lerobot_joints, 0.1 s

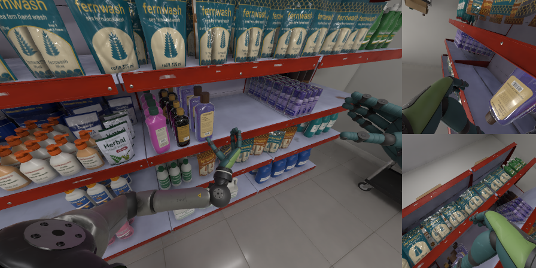R joints 30 21 3 127 69 -50 63, 497 -123 322, 13 99 8, 92 -15 35, 96, tips 15 -12 123, 21 106 124, 4 106 125, -13 107 122, -28 104 102. L joints 28 29 -57 116 -70 -71 -28, 550 172 121, 52 68 52, -80 60 1, 96, tips 15 12 123, 21 -106 124, 4 -106 125, -12 -107 122, -28 -104 102. Camera 127 41 465, 70 37 -61, 47 -88 0
{"right_j1.pos": 29.7, "right_j2.pos": 21.2, "right_j3.pos": 2.9, "right_j4.pos": 127.2, "right_j5.pos": 69.2, "right_j6.pos": -50.1, "right_j7.pos": 63.2, "right_grip.pos": 100, "right_thumb_x.pos": 14.9, "right_thumb_y.pos": -12.0, "right_thumb_z.pos": 123.1, "right_index_x.pos": 21.1, "right_index_y.pos": 105.6, "right_index_z.pos": 124.2, "right_middle_x.pos": 3.9, "right_middle_y.pos": 106.3, "right_middle_z.pos": 125.3, "right_ring_x.pos": -12.6, "right_ring_y.pos": 106.7, "right_ring_z.pos": 121.6, "right_little_x.pos": -28.2, "right_little_y.pos": 104.3, "right_little_z.pos": 102.2, "left_j1.pos": 28.1, "left_j2.pos": 29.3, "left_j3.pos": -56.9, "left_j4.pos": 116.1, "left_j5.pos": -70.2, "left_j6.pos": -71.2, "left_j7.pos": -28.1, "left_grip.pos": 100, "left_thumb_x.pos": 15.2, "left_thumb_y.pos": 11.9, "left_thumb_z.pos": 122.8, "left_index_x.pos": 21.3, "left_index_y.pos": -106.3, "left_index_z.pos": 124.0, "left_middle_x.pos": 4.1, "left_middle_y.pos": -106.3, "left_middle_z.pos": 125.3, "left_ring_x.pos": -12.3, "left_ring_y.pos": -107.0, "left_ring_z.pos": 121.6, "left_little_x.pos": -28.0, "left_little_y.pos": -104.3, "left_little_z.pos": 102.3}

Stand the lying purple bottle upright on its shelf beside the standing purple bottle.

{"right_j1.pos": 29.7, "right_j2.pos": 21.2, "right_j3.pos": 2.8, "right_j4.pos": 127.2, "right_j5.pos": 69.2, "right_j6.pos": -50.1, "right_j7.pos": 63.2, "right_grip.pos": 100, "right_thumb_x.pos": 14.9, "right_thumb_y.pos": -12.0, "right_thumb_z.pos": 123.1, "right_index_x.pos": 21.1, "right_index_y.pos": 105.6, "right_index_z.pos": 124.3, "right_middle_x.pos": 3.9, "right_middle_y.pos": 106.3, "right_middle_z.pos": 125.3, "right_ring_x.pos": -12.6, "right_ring_y.pos": 106.7, "right_ring_z.pos": 121.6, "right_little_x.pos": -28.2, "right_little_y.pos": 104.3, "right_little_z.pos": 102.2, "left_j1.pos": 28.1, "left_j2.pos": 29.1, "left_j3.pos": -57.0, "left_j4.pos": 116.2, "left_j5.pos": -70.4, "left_j6.pos": -71.4, "left_j7.pos": -28.3, "left_grip.pos": 100, "left_thumb_x.pos": 15.1, "left_thumb_y.pos": 12.0, "left_thumb_z.pos": 122.7, "left_index_x.pos": 21.2, "left_index_y.pos": -106.5, "left_index_z.pos": 124.2, "left_middle_x.pos": 4.0, "left_middle_y.pos": -106.5, "left_middle_z.pos": 125.3, "left_ring_x.pos": -12.2, "left_ring_y.pos": -106.9, "left_ring_z.pos": 121.7, "left_little_x.pos": -27.9, "left_little_y.pos": -104.6, "left_little_z.pos": 102.3}
